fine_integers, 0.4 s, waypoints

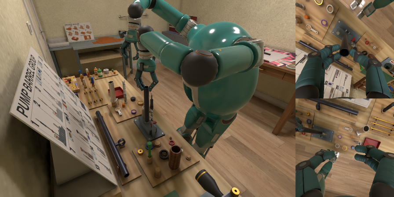R 445 -108 334, 21 16 -97, 58 -82 -1, 44, tips 0 -31 129, 12 30 131, -12 30 131. L 401 94 259, 1 -1 -100, -74 67 -1, 20, tips 0 19 145, 12 -19 147, -12 -16 146. Base. Camera 542 733 617, -19 -82 -54, -97 23 -1
44495,-10841,33384,-28907,-9140,-3736,4446,0,-3137,12930,1151,3019,13090,-1152,3018,13090,40145,9367,25886,12670,-28742,223,1985,0,1931,14506,1152,-1925,14662,-1152,-1604,14583,0,0,0

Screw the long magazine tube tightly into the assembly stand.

44492,-10861,33386,-28906,-9139,-3738,4453,0,-3219,12964,1151,3006,13115,-1152,3006,13115,39991,9237,25856,23360,-20986,214,1844,0,1770,14461,1152,-1898,14649,-1152,-1457,14533,-16,3,3
